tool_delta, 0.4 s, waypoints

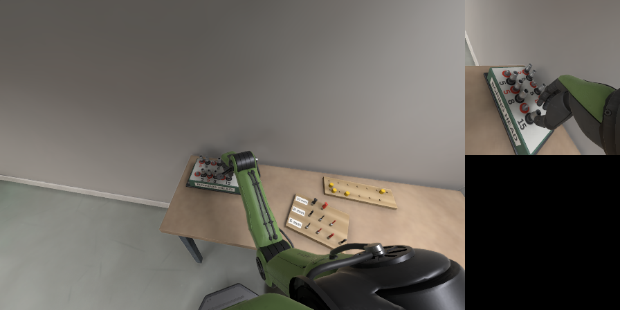R -16 638 465, 2 100 6, -37 -5 93, 20, tips 15 29 125, 24 64 125, 7 64 125, -10 40 66. Base. Head -17 49. Camera 755, 0 75 66, 100 0 0

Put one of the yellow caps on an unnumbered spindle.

R448487476501499518501t500500500i500500500m500500500r500500501 B500500500 E501500
